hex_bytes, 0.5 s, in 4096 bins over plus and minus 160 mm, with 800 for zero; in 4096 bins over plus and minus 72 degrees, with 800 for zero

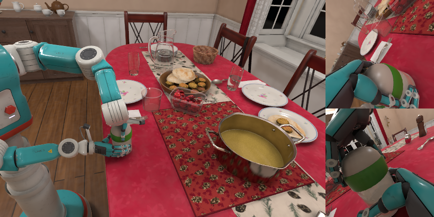R -115 492 480, 61 18 77, 79 0 -62, 63, tips 10 -13 78, 14 75 79, 3 75 80, -8 76 77, -19 74 64. L -102 449 480, 2 100 0, 15 0 -99, 63, tips 9 7 81, 14 -69 82, 3 -68 84, -8 -66 81, -18 -65 69. Camera 1298, 4 58 81, 100 -7 0

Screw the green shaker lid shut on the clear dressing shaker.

7FF80581F8008008000008008378158017B88228007C98118017C98297F77B58328007FF800800800800323800800800800800800800800800800800800800800800
